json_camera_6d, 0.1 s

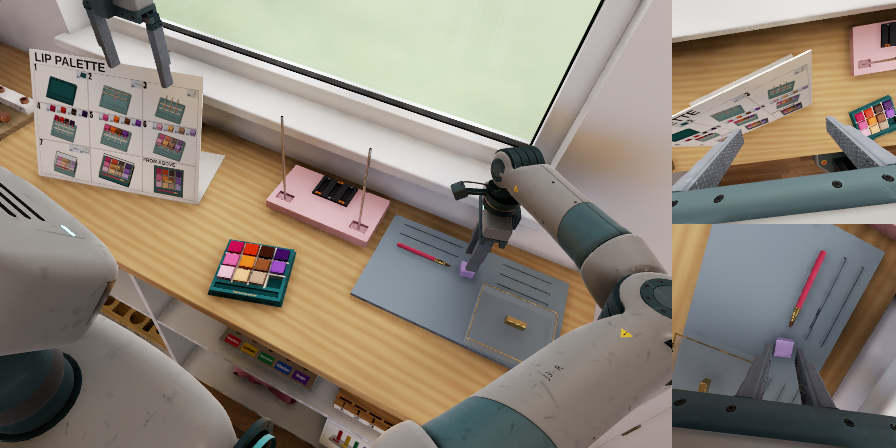R 295 73 956, -6 65 75, 20 -73 65, 35. L -398 -311 894, -6 65 75, 89 38 -26, 128. Base. Camera 813, 6 -65 -76
{"right": {"position": [0.295, 0.073, 0.956], "rotation": [-0.977, -0.194, 0.088, 0.203, -0.731, 0.651], "gripper": 0.035}, "left": {"position": [-0.398, -0.311, 0.894], "rotation": [0.452, -0.656, 0.605, 0.890, 0.377, -0.256], "gripper": 0.128}, "base": [0.000, 0.000, 0.000]}

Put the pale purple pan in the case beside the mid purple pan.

{"right": {"position": [0.294, 0.076, 0.959], "rotation": [-0.975, -0.200, 0.093, 0.212, -0.729, 0.651], "gripper": 0.035}, "left": {"position": [-0.397, -0.311, 0.894], "rotation": [0.452, -0.655, 0.605, 0.890, 0.378, -0.255], "gripper": 0.128}, "base": [0.000, 0.000, 0.000]}
